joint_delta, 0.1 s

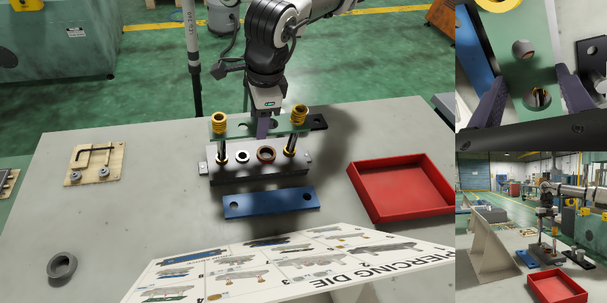R joints -44 103 83 94 77 97 40, 766 -35 151, 0 0 -100, -100 1 0, 56. Torso joints 613. Base. Camera 1161 -161 568, -61 9 -78, 15 99 -1

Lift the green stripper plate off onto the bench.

R504511481537482508455490 B500500500
